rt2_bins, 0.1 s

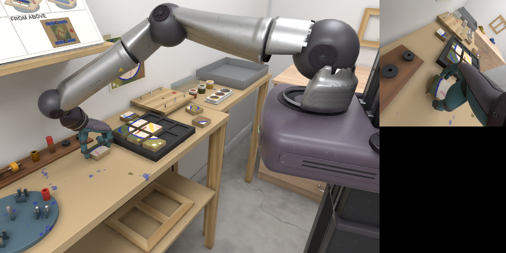R 655 -32 882, 0 0 -100, -24 -97 0, 65, tips 15 7 124, 24 87 125, 7 87 125, -10 40 66, -21 39 60. Base. Camera 154 585 1385, 25 -84 -49, -95 -30 2

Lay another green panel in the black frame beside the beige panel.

0 128 128 128 128 128 128 100 128 133 128 128 123 128 128 124 128 128 128 128 128 128 128 128 128 128
